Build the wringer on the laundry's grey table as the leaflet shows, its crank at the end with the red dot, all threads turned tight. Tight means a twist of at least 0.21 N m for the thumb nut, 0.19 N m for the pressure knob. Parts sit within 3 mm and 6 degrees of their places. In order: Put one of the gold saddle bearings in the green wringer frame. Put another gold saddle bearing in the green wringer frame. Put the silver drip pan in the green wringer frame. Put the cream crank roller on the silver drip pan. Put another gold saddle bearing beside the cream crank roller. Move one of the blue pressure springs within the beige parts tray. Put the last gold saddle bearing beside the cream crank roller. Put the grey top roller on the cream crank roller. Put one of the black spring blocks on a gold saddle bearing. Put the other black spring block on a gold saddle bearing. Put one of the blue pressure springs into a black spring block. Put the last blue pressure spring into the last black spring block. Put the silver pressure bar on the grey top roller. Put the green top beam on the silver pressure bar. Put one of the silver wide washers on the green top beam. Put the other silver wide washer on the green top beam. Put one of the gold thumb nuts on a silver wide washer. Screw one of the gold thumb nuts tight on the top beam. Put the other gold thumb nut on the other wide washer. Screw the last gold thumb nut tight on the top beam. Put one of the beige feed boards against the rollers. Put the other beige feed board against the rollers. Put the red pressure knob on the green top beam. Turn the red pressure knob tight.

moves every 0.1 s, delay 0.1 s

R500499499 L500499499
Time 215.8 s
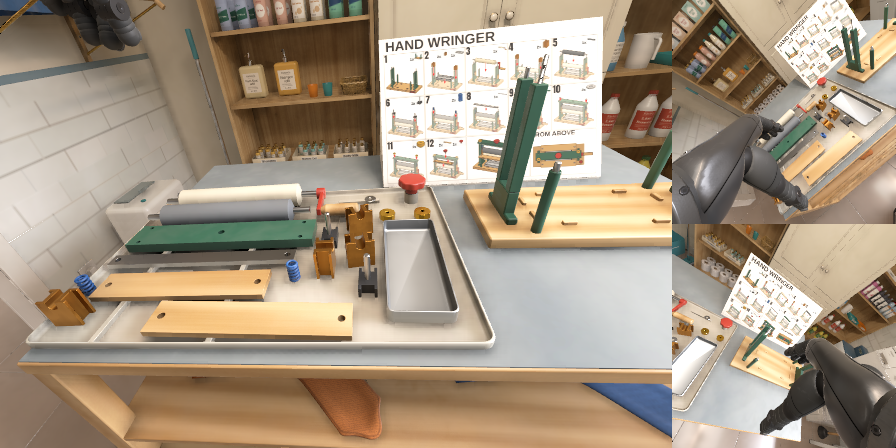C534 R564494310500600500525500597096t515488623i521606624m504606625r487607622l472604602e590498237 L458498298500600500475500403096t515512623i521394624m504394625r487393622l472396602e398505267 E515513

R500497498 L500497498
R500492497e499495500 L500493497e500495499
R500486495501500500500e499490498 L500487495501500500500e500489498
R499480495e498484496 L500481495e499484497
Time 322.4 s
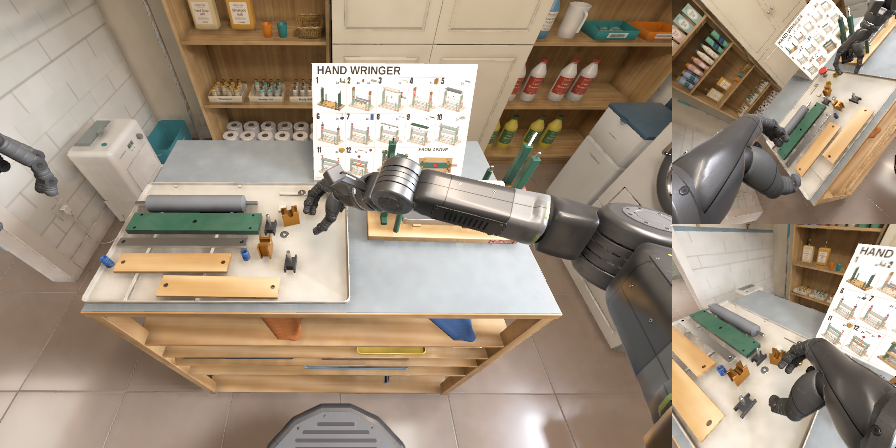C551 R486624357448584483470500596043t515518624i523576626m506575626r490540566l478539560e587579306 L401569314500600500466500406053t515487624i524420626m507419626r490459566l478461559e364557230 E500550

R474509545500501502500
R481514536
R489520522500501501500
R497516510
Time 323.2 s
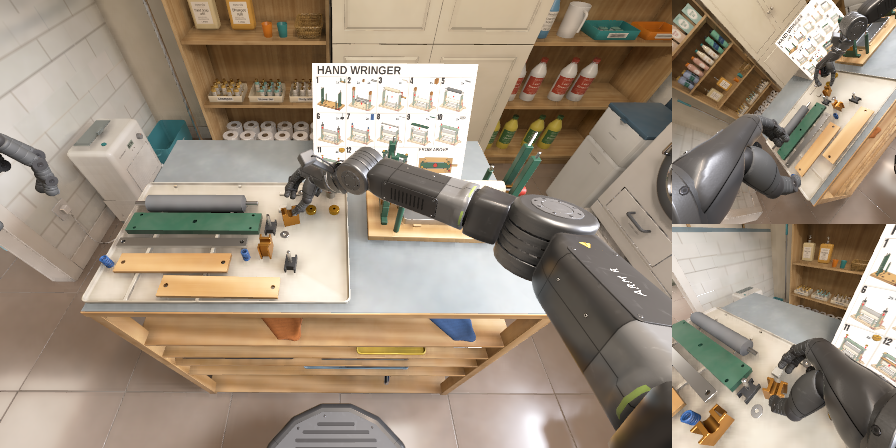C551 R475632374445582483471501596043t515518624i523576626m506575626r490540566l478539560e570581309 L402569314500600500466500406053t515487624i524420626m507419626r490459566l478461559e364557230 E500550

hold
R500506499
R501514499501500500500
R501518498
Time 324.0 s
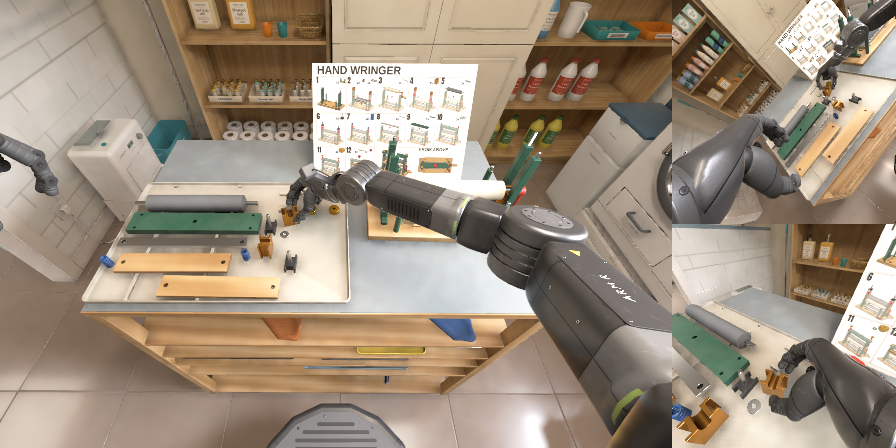C551 R476639374445582484472500596043t515518624i523576626m506575626r490540566l478539560e568585308 L402569314500600500466500406053t515487624i524420626m507419626r490459566l478461559e364557230 E500550

hold
hold
hold
Rt500505500i500495500m500494500
hold
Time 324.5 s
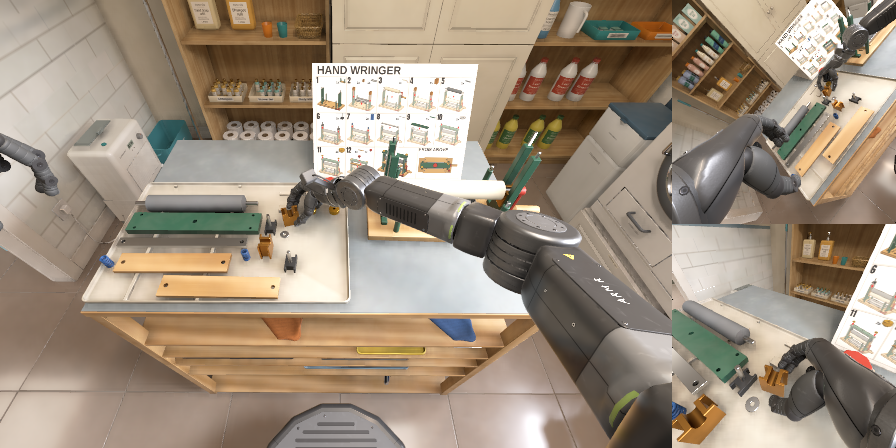C551 R476642374445582484472500596042t515518624i523575626m506575626r490540566l478539560e567587308 L402569314500600500466500406053t515487624i524420626m507419626r490459566l478461559e364557230 E500550

Rt500505500i500495500m500494500
Rt500504500i500495500m500494500
Rt500503500i500495500m500494500
Rt500503500i500495500m500494500
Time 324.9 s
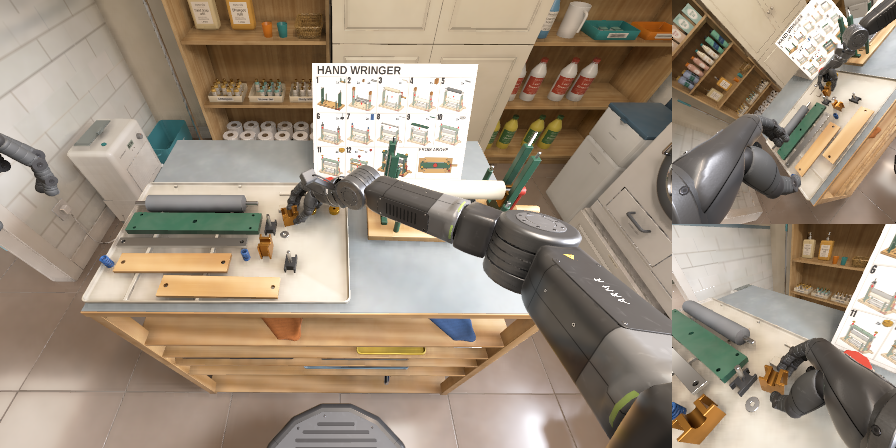C551 R476642374445582484472500596029t515524624i523569626m506567626r490540566l478539560e567587308 L402569314500600500466500406053t515487624i524420626m507419626r490459566l478461559e364557230 E500550

Rt500504500i500494500m500494500
Ri500495500m500499499
Rt500499500i500494500m500500499
Rt500506499i500497499m500495498
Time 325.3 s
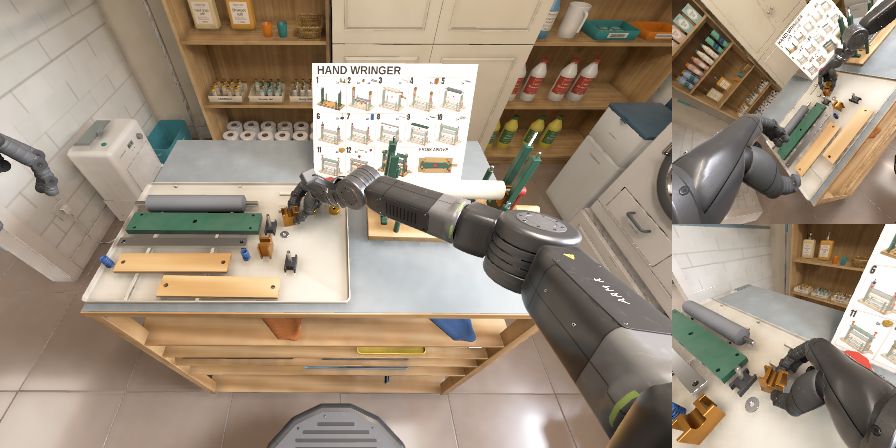C551 R476642374445582484472500596023t515526625i524563626m507564626r490540566l478539560e567587308 L402569314500600500466500406053t515487624i524420626m507419626r490459566l478461559e364557230 E500550

Rt501517496i499493497m499490497r500501498l501500498
Rt502528491i498489495m499486495r500500497
Rt503529489i498487495m499486494l501500497
Rt503529489i498486495m499485493r500500497
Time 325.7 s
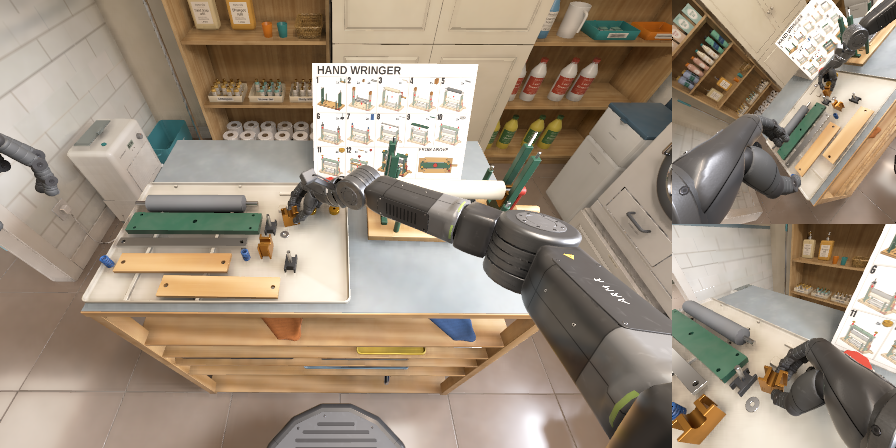C551 R476642374445582484472500596019t515528624i523562625m506562625r490540563l479539557e567587308 L402569314500600500466500406053t515487624i524420626m507419626r490459566l478461559e364557230 E500550

Rm499485494r500500497l501500497
hold
Rr500500497l500500498
R501496499l500500498
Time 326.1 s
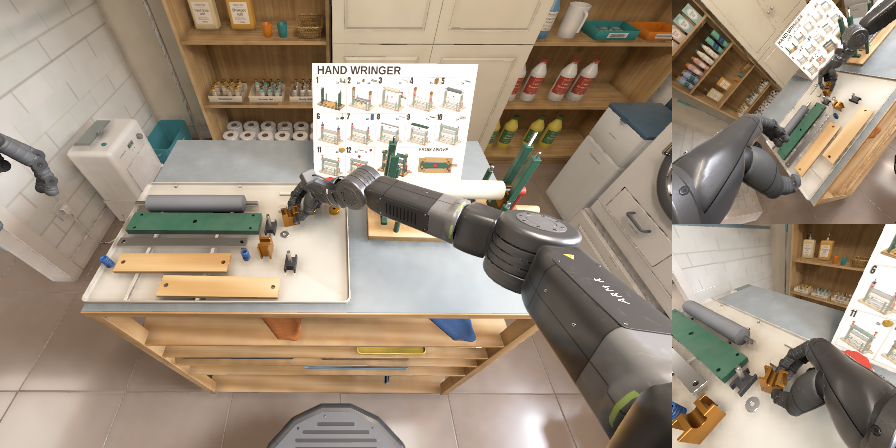C551 R476642374445582484472500596019t515528624i524562625m506562626r490540561l479539555e567587308 L402569314500600500466500406053t515487624i524420626m507419626r490459566l478461559e364557230 E500550

R503483498e508490503
R507468496500502501500m500485493r500501498l500501498e518483504
R522463488500508501500e536485499
R537468478500515500500
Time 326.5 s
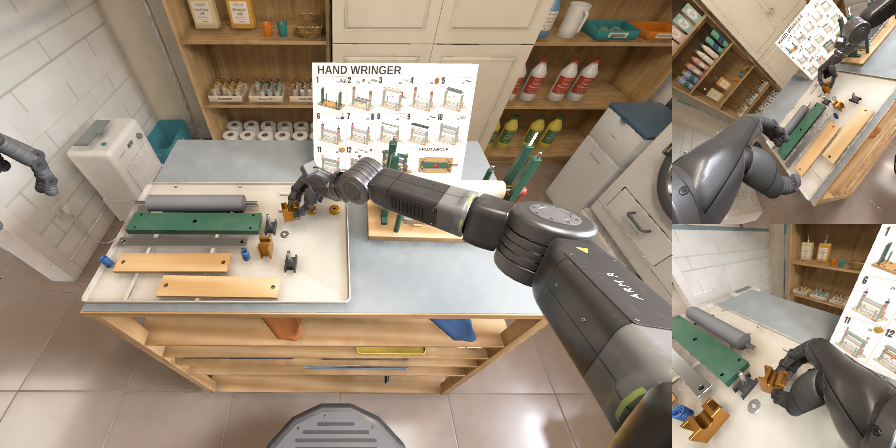C551 R477635373445582485473500596019t515528624i524562625m507562626r490540558l479540553e571584308 L402569314500600500466500406053t515487624i524420626m507419626r490459566l478461559e364557229 E500550

R547473473500519500500r500501499l500501499
R548475473500520501500
R548477476500521501500
R547478478500521500500r500501499l500501499
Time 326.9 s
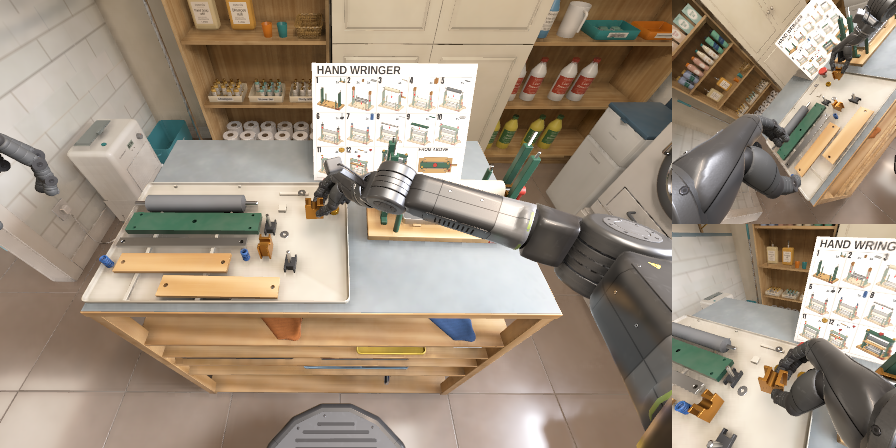C551 R497624363443582502502499600019t515528624i524562625m507562626r490541557l478541551e594584300 L402569314500600500466500406053t515487624i524420626m507419626r490459566l478461559e364557230 E500550

R547478480499520500500e533497480
R548478482499520500500e531493481
R548478485499520500500e528491482
R547478486500520500500e524492483
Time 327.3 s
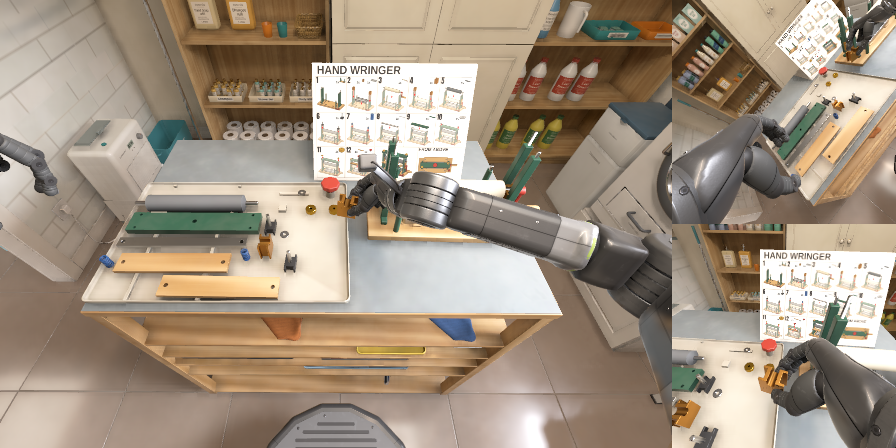C551 R513616357445582516526499596019t515528624i524562625m507562626r490542556l478542551e604583294 L401569314500600500466500406053t515487624i524420626m507419626r490459566l478461559e364558230 E500550

R547479489500520500500e522491484
R547479491499520500500e520491485
R547478494499521500500e518488487
R547479496499521500500e517487488
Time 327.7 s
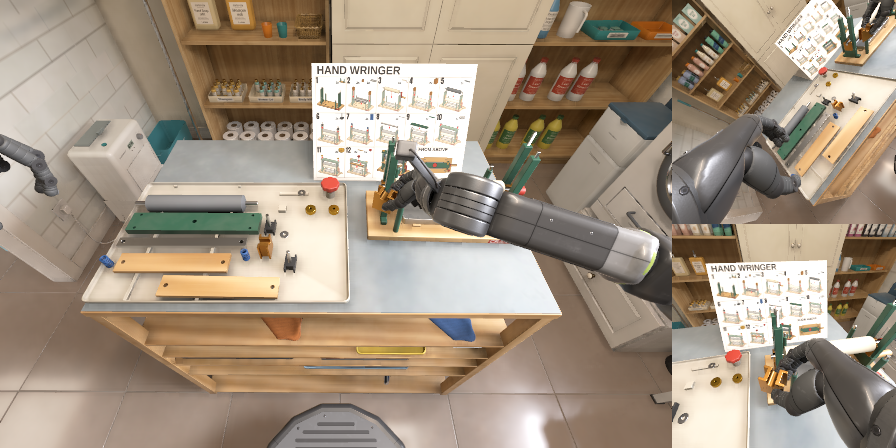C551 R531608354451582530552499586019t515528624i524562625m507562626r490542556l478542551e613580287 L401569314500600500466500406053t515487624i524420626m507419626r490459566l478461559e364558230 E500550

R547479499499521500500
R547479501499520500500
R547478503500520500500
R547478505500520500500
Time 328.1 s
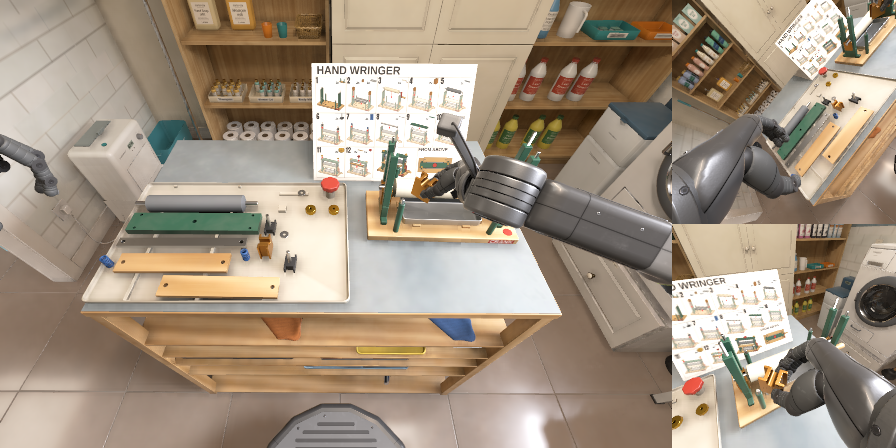C551 R549600354461582543573500568019t515528624i524562625m507562626r490542556l478542551e619575283 L401569314500600500466500406053t515487624i524420626m507419626r490459566l478461559e364558230 E500550

R547478508499521500500e507487496
R546478510499521500500e505486499
R546477513500521500500m498484492r499501500e504487500
R545479514500520499500e501490502
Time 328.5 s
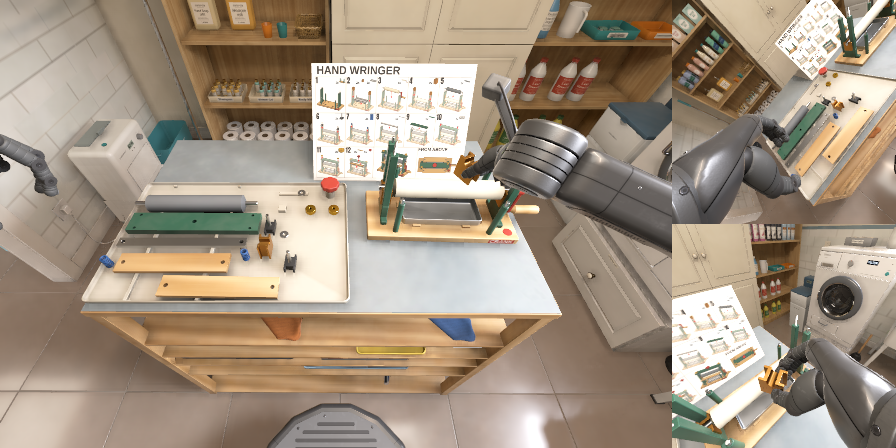C551 R568591358474582551589500545019t515528624i524562625m507562626r490542556l478542551e622570280 L401569314500600500466500406053t515487624i524420626m507419626r490459566l478461559e363557230 E500550

R546478517500520499500e499490504
R546478519500521500500e497491507
R546478521500521500500e495490510
R544479522500520500500
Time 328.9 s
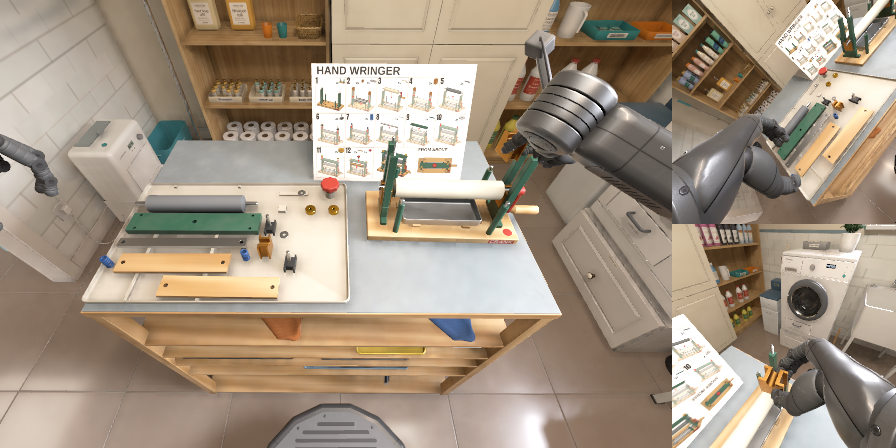C551 R586584365489582556598500519019t515528624i524562625m506561625r490543556l478542551e622566282 L401569314500600500466500406053t515487624i524420626m507419626r490459566l478461559e363557230 E500550

R537485520500517500500
R528494515500513500500
R516499507
R507499502501503499500
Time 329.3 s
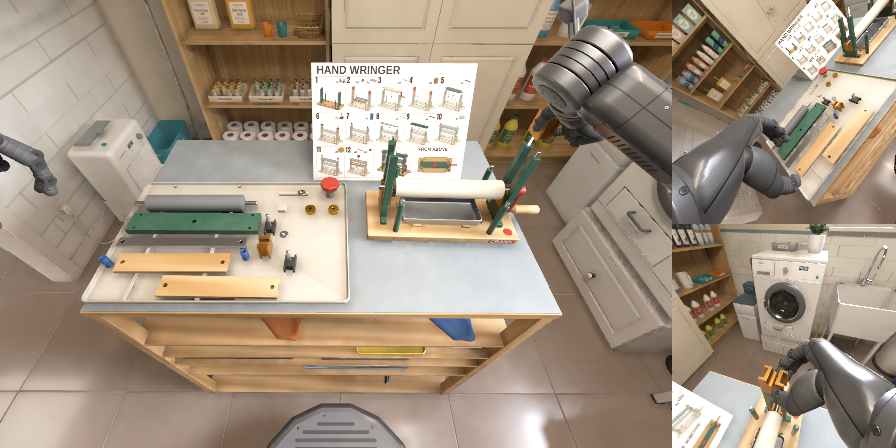C551 R600579372501582557600500498019t516528624i524562625m506561625r490543556l478542551e619564285 L401569314500600500466500406053t515487624i524420626m507419626r490459566l478461559e363557229 E500550

hold
hold
hold
hold
hold
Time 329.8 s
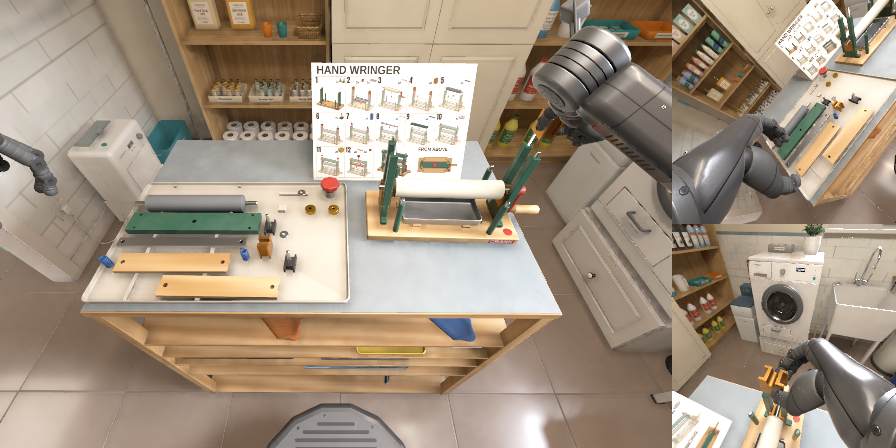C551 R601579372503582557600499496019t515528624i524562625m506561625r490543556l478542551e619564286 L401569314500600500466500406053t515487624i524420626m507419626r490459566l478461559e363557230 E500550

hold
R499499500
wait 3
R501500498500499500500
R501501498500498499500i498487496
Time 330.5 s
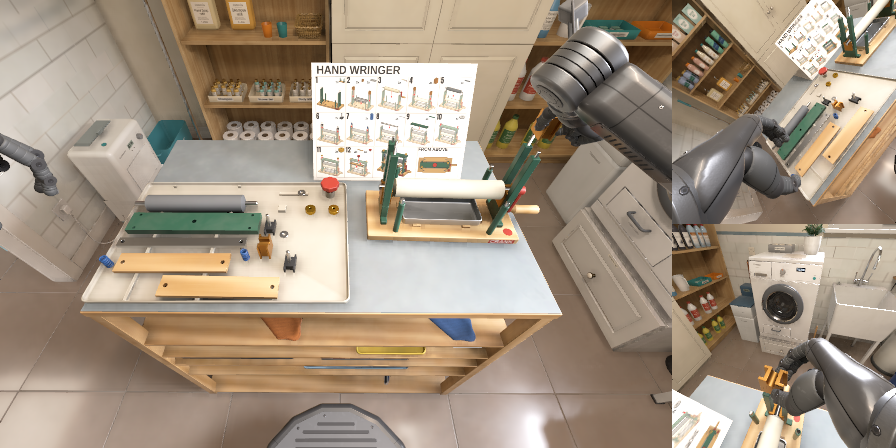C551 R600579372503582557600499496019t515528624i524562625m506561625r490543556l478542551e619564286 L401569314500600500466500406053t515487624i524420626m507419626r490459566l478461559e363557230 E500550

hold
R501501499
R501507499
R501514499
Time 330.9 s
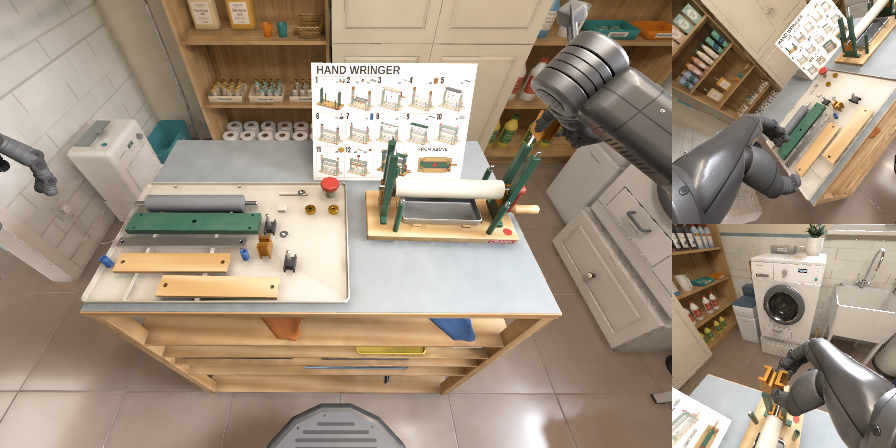C551 R600580372502582557600498498019t516528624i524562626m506561625r490543556l478542551e619564285 L401569314500600500466500406053t515487624i524420626m507419626r490459566l478461559e363557230 E500550

R500518499
R501516499
R501512499
R501508499
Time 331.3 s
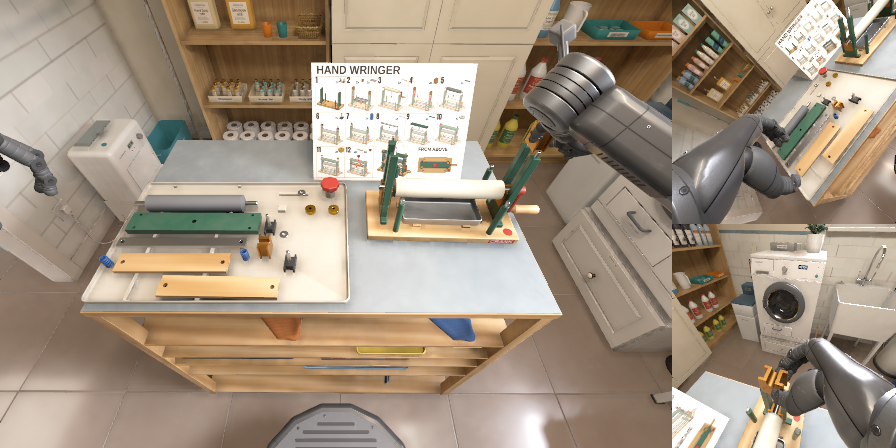C551 R601587372502582557600498498019t516528624i524562626m506561625r490543556l478542551e620567284 L401569314500600500466500406053t515487624i524420626m507419626r490459566l478461559e363557230 E500550

R500507499
R500506499
R500503500
hold
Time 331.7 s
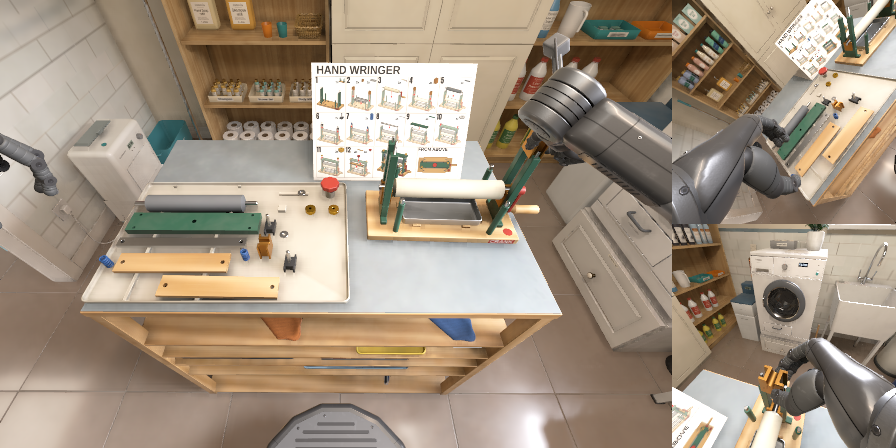C551 R601590372502582557600499498019t516528624i524562626m506561625r490543556l478542551e620569283 L401569314500600500466500406053t515487624i524420626m507419626r490459566l478461559e363557230 E500550

R500499499
hold
hold
hold
R500507499
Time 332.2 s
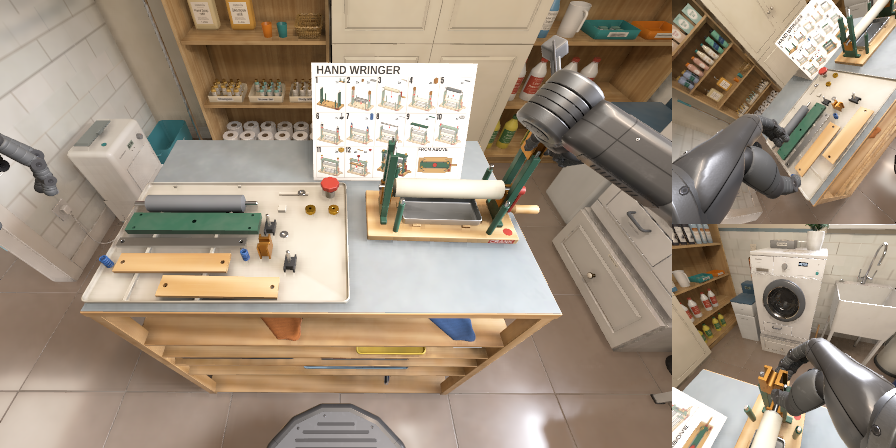C551 R601590372502582557600499498019t516528624i524562626m506561625r490543556l478542551e620569283 L401569314500600500466500406053t515487624i524420626m507419626r490459566l478461559e363557230 E500550

R500516499e500502499
R500523499
R501523500500500499500
R500523499
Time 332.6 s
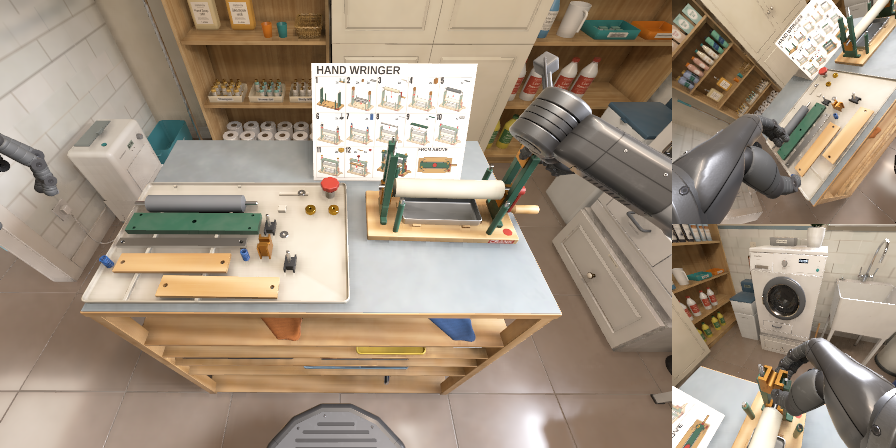C551 R601598372503582557600498498019t516528624i524562626m506561625r490543556l478542551e620571283 L401569314500600500466500406053t515487624i524420626m507419626r490459566l478461559e363558230 E500550

R500522499
R500522499500501500500
R500523499
R500521499
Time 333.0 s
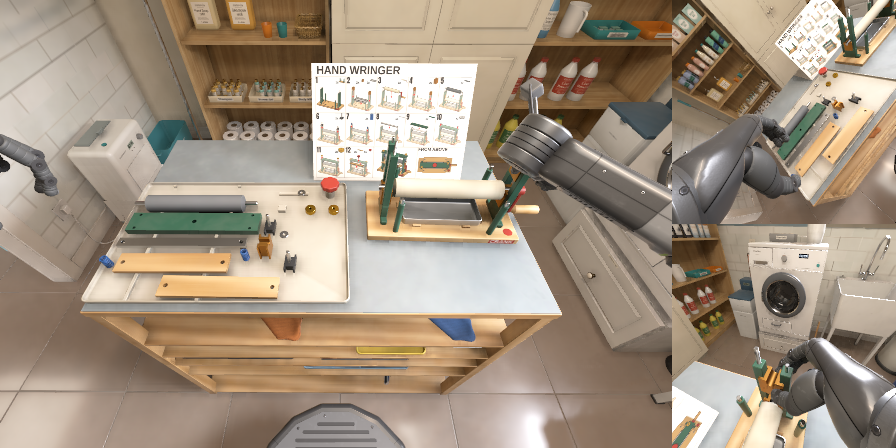C551 R600608372504582557600498497019t516528624i524562626m506561625r490543556l478542551e619575282 L401569314500600500466500406053t515487624i524420626m507419626r490459566l478461559e363558230 E500550

R501518499
R501513499
R500509499
R500504499
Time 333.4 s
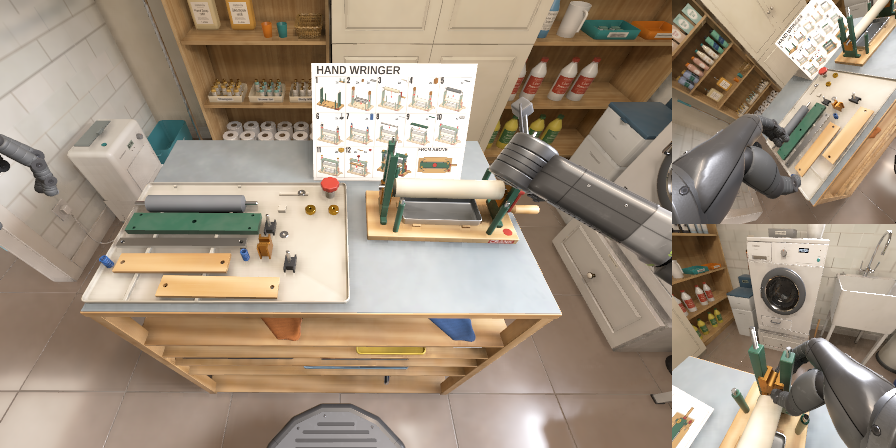C551 R601613372504582557600497497019t516528624i524562626m506561625r490543556l478542551e619577281 L401569314500600500466500406053t515487624i524420626m507419626r490459566l478461559e363558230 E500550

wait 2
Rt501522493i498490496m500488494
Rt500507498i499497499m500496498
Rt500499500i500501500m500501500
Rt500499500i500501500m499501500
Rt500499500i500502500m500502500
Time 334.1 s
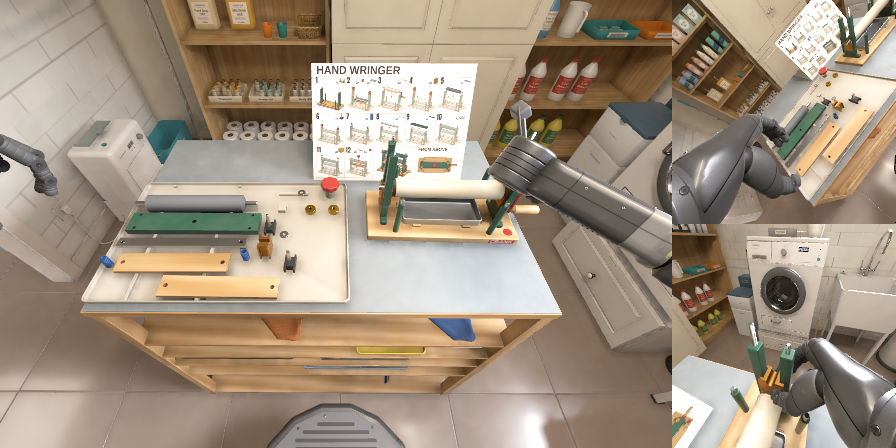C551 R601614372504582557600497497022t516526624i523563626m507563626r490543556l478542551e619577281 L401569314500600500466500406053t515487624i524420626m507419626r490459566l478461559e363558230 E500550

Rt500498500i500502500m500502500
R500500500t500495500i500506500m500507500r500499501l500499501
Ri500506500r500500503
Rt500499500r500499504l501498505
Rr501497504l501499503
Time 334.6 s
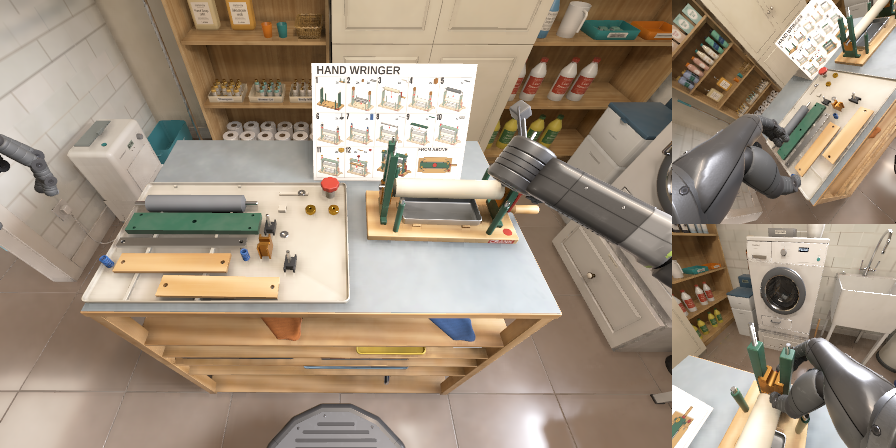C551 R601614372504582557600497497032t516522624i523569626m506569626r490542557l478541551e619577281 L401569314500600500466500406053t515487624i524420626m507419626r490459566l478461559e363558230 E500550

Rt499502500r500498506l501499506
Rr500499505
Rl501499504
Rr500500502l500500502
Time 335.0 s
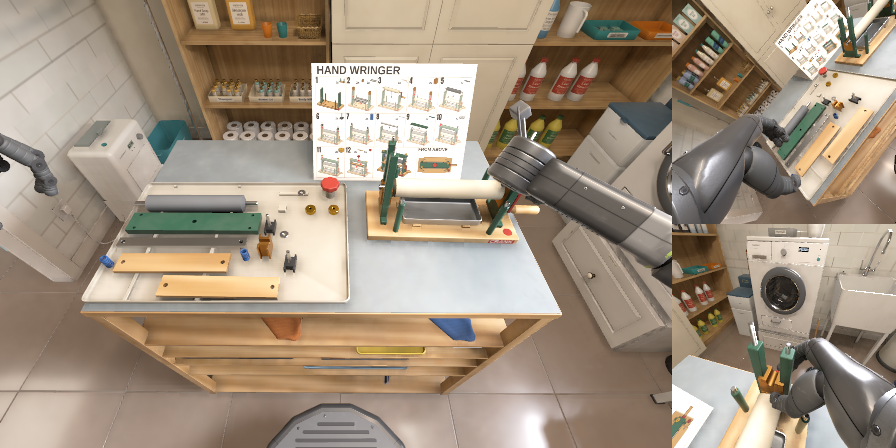C551 R600614372504582557600497497033t515523625i523571626m506571626r490540564l479539558e619577281 L401569314500600500466500406053t515487624i524420626m507419626r490459566l478461559e363558230 E500550

Rl500500501
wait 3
R502500500
hold
hold
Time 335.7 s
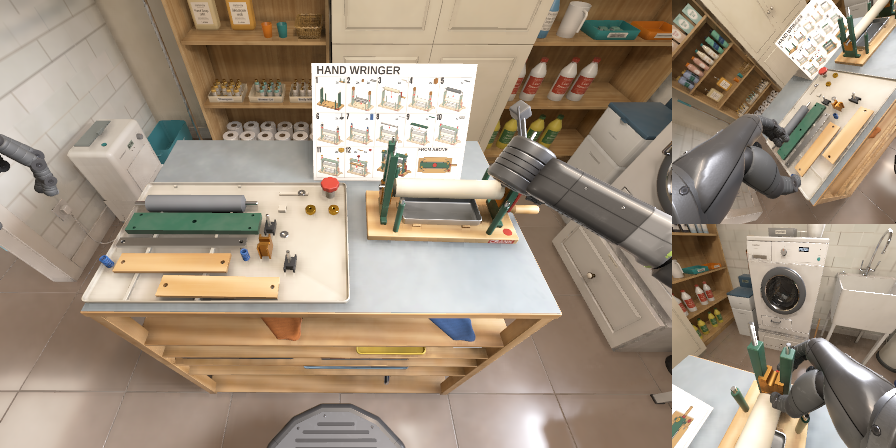C551 R601614372504582557600498497033t515523625i523571626m506571626r490540566l478539559e619577281 L401569314500600500466500406053t515487624i524420626m507419626r490459566l478461559e363558230 E500550

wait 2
Lt500502501i499496501m499505498
Lt500510501i497488501m498522487
Lt500518500i495482500m499534468
Lt500521498i493484498m500530460
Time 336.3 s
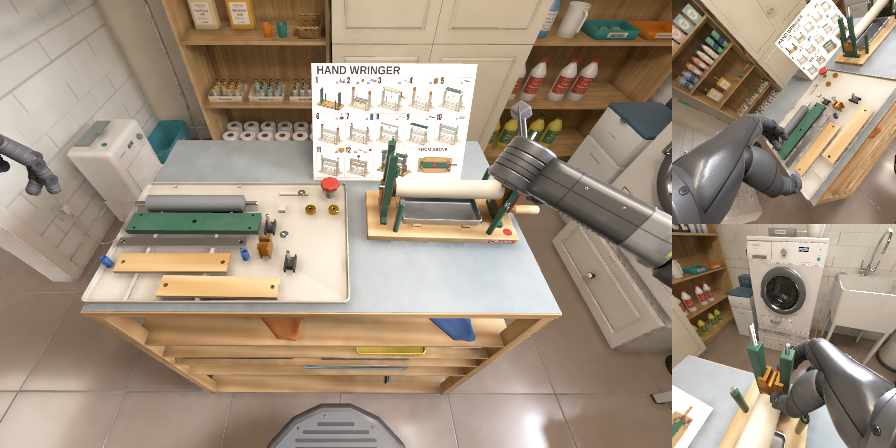C551 R601614372504582557600498497033t515523625i523571626m506571626r490540566l478539559e619577281 L401569314500600500466500406055t515493625i522411627m505434618r490459566l478461559e363558230 E500550

Lt500516498i494487497m501515467
hold
Rt500501500 Lt500503499m501502493
Lm500500495
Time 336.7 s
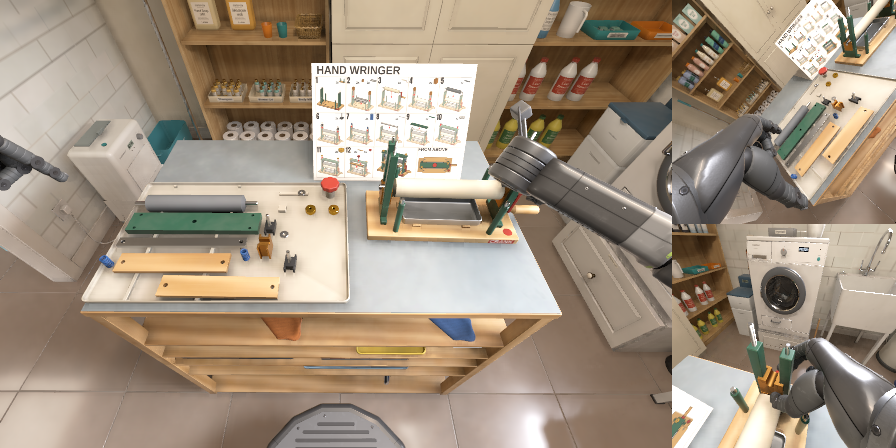C551 R601614372504582557600498497033t515523625i523571626m506571626r490540566l478539559e619577281 L401569314500600500466500406070t515512623i515395624m506457579r490459566l478461559e363558230 E500550

Lm500499496
Lm500499497
R500498498 L502501501500501500500t500492502i500502501
R499489487t500501500e507492494 L508508505501508501500t500486502i500508502
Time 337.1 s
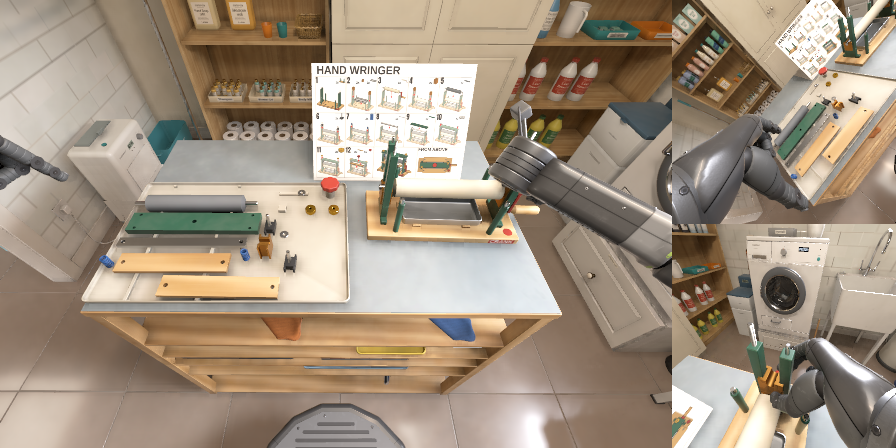C551 R601614372504582557600497497032t515523625i523571626m506571626r490540566l478539559e619577281 L401569314500600500465500406070t515511623i515395624m506457574r490459566l478461559e363558230 E500550

R499479475500499500500 L515517509501515502500t500484501i500511501
R500472467499496499500t500499500 L519522511501519502500t500488500i500511500
R500472465497491500500t500499500 L520524511501520502500t500490500i500507499
R501475471495486500500 L521524512502521502500t500488500i500508500
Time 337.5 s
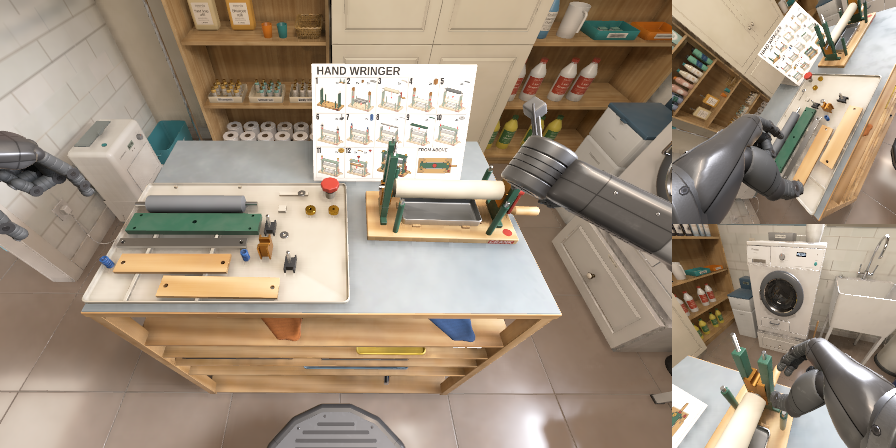C551 R600606361501583556600497503033t515523625i523571626m506571626r490540566l478539559e625572274 L407577318497600501445500416046t515494625i515409625m506457574r490459566l478461559e363555232 E500550

R502480477494483500500 L521524513503521502500t500486500i500512500
R502485483494481499500 L520523513503520502500t500489500i500512500
R502486485494480499500 L520524513502520502500t500492500i500510500
R502486485494480499500 L520524512502521502500t500499500i500507500
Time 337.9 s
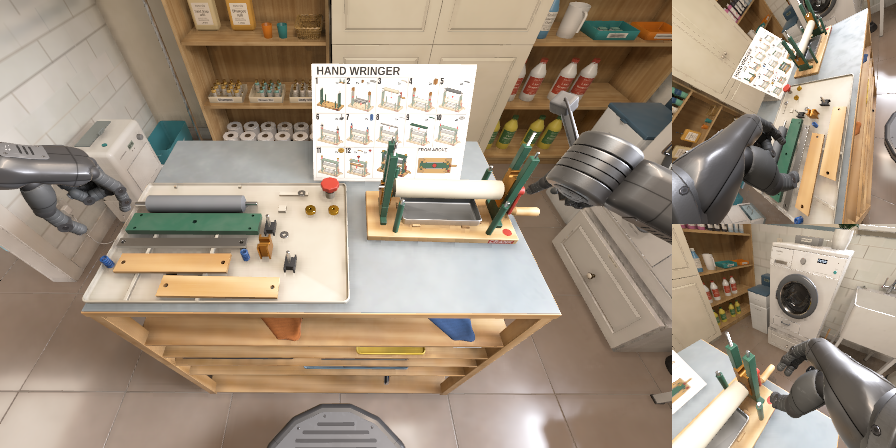C551 R600600353491587549597497524033t515523625i523571626m506571626r490540566l478539559e631567266 L414586323495600505426500433026t515481625i515421626m506457574r490459566l478461559e363552237 E500550

R502487485494481498500 L520524512503521501500t500499500i500505500
R502487485494480498500 L520524512503521501500t500501500i500501500
R501487486494480497500 L520524512503520501500t500495499i500505499m500500499r500500499
R501486486495480497500 L519524512503520501500t500498500i500503500m500499500r500501500
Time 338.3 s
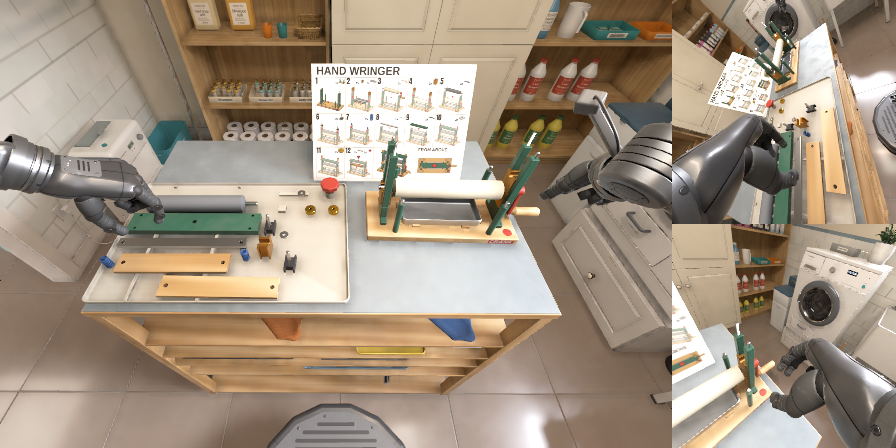C551 R600595347481591538587497549033t515523625i523571626m506571626r490540566l478539559e635561255 L422596328495599510410500456023t515479625i515426626m506457574r490459566l478461559e364548246 E500550

R501487486495481497500 L519524513503520501500t500496499i500504499m500500499
R502486485495481497500 L519524513503521500500t501492498i501508498m500500498r500500498l501499498e510491532
R501487485495481497500 L519524512503521500500t500501500i499500500m500500501r500499500l501500500
R500487485496480496500 L519524513504521500500i499498501r500500501
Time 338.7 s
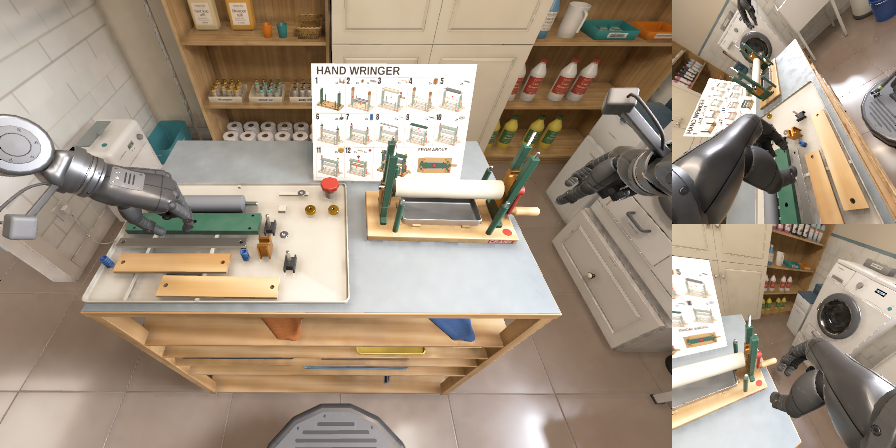C551 R601590341477594526571498570033t515523625i523571626m506571626r490540566l478539559e638555246 L430605333498599514402500483012t516472623i516433624m506457573r490460565l479461558e367544258 E500550

R500487485496480495500 L519524512503521500500t499505501
R500487485496480495500 L519524513503520500500l500500501
R500486486496481495500 L518524512503520500500
R500486486497481495500 L518524512503521499500
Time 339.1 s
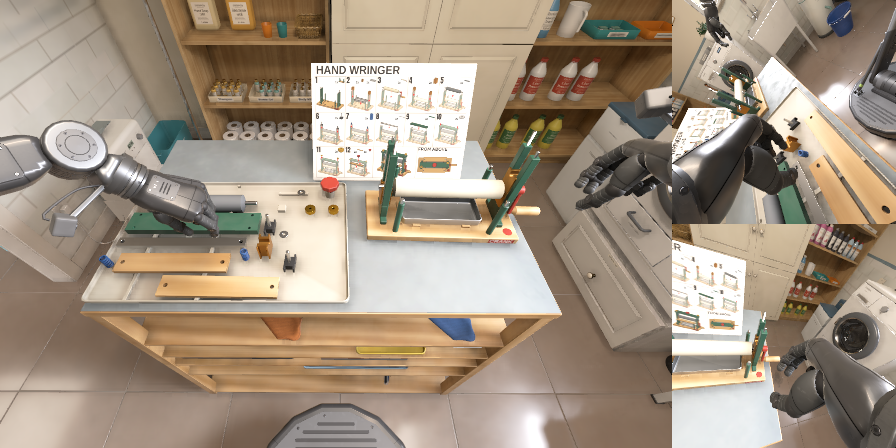C551 R601584333478597514547498588033t515523625i523571626m506571626r490540566l478539559e638550237 L438616338502598519401500514019t515477624i515429625m506456574r490460566l479461560e374545275 E500550

R500487485497480495500 L518524512503521499500
R500487484498480495500 L519524513503521499500
R499487484498480494500 L518525512503520499500e523513530
R499486484498481494500 L514528510503516499500e521513525
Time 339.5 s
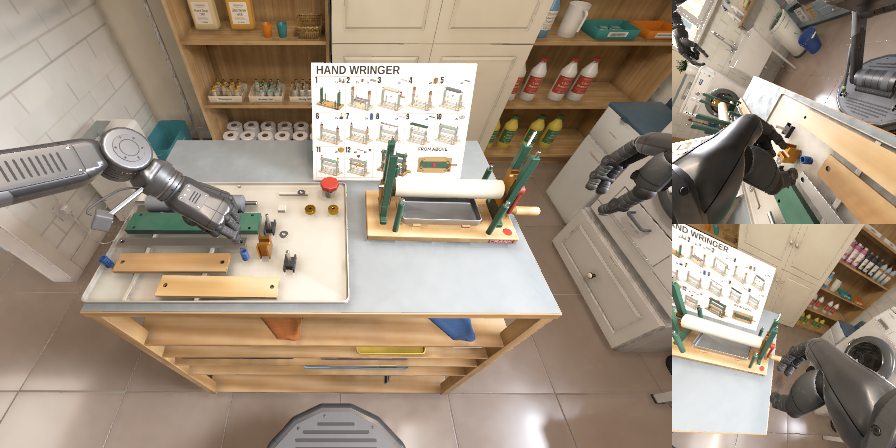C551 R601580328482598506526499597033t515523625i523571626m506571626r490540566l478539559e638548232 L445624343509598520408500538019t515477624i515429625m506456574r490460566l479461560e380550284 E500550

R499487485498481494500e500499492 L509529506502510499500
R499487485499481494500 L504520503501505500500
R498487484500480494500 L501509501
R498486483500480494500 L499500500
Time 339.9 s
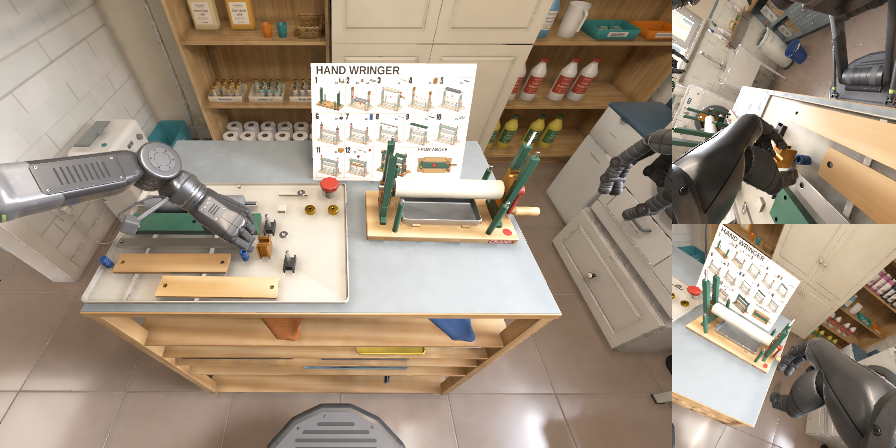C551 R601576322490599501500499600033t515523625i523571626m506571626r490540566l478539559e638547228 L449634345512597521413500550019t515477624i515429625m506456574r490460566l479461560e386555291 E500550

R499486482500480494500
R499487483500480494500
R499488485500482495500
R499492490500488497500
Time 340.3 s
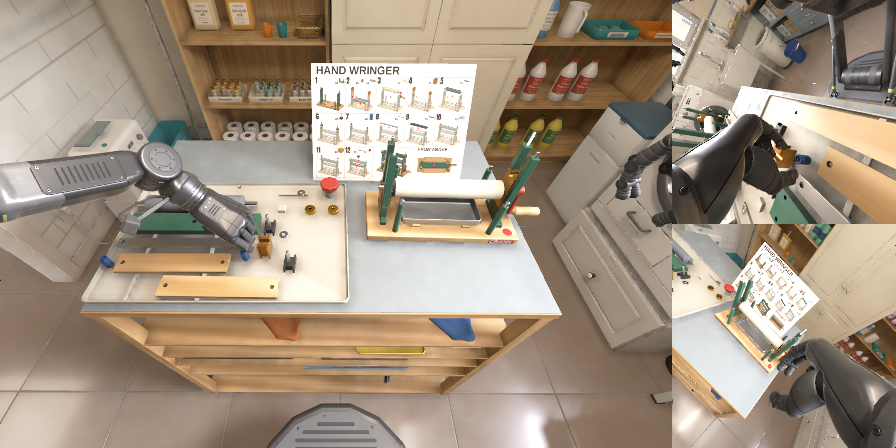C551 R601571315498600499473500596033t515523625i523571626m506571626r490540566l478539559e638546224 L449634345512597521413500550019t515477624i515429625m506456574r490460566l479461560e386555292 E500550

R499496496
hold
hold
hold
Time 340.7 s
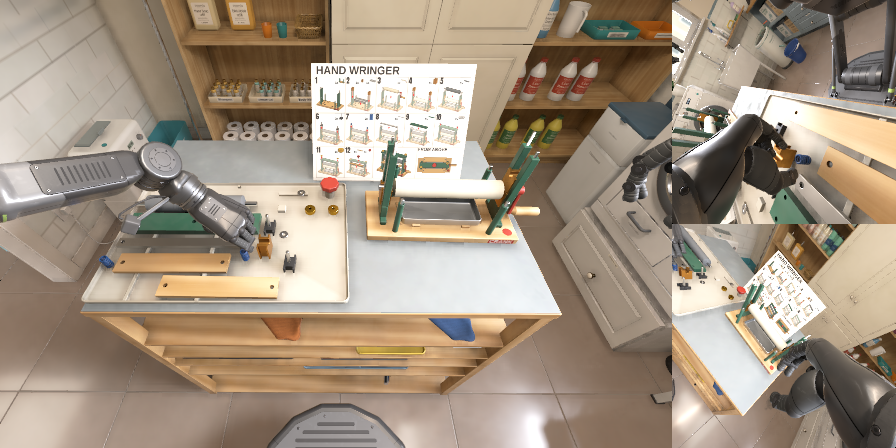C551 R601569314500600499466500594033t515523625i523571626m506571626r490540566l478539559e637546223 L449634345512597521413500550019t515477624i515429625m506456574r490460566l479461560e386555291 E500550

hold
R498499500 L498499500
hold
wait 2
L499508500500500499500
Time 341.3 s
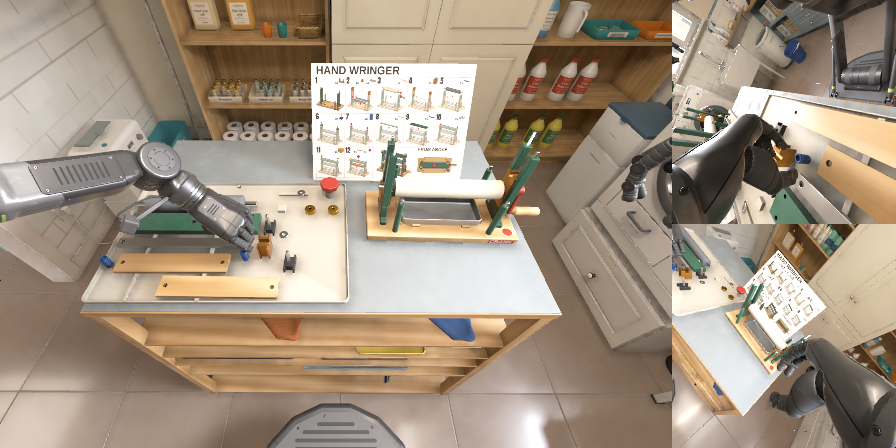C551 R601569314500600499466500594033t515523625i523571626m506571626r490540566l478539559e637546224 L448634345512597521413500550019t515477624i515429625m506456574r490460566l479461560e386555291 E500550

L499516500
L499521499
L500517500
L500511500
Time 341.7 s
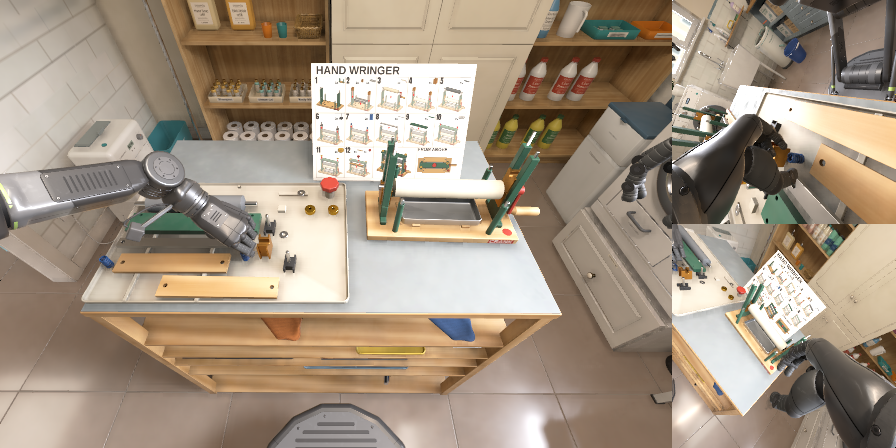C551 R601569314500600499466500594033t515523625i523571626m506571626r490540566l478539559e637546224 L448640345513597521413500550019t515477624i515429625m506456574r490460566l479461560e387558292 E500550

hold
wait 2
Lt500495500i500505500
hold
Li500506500
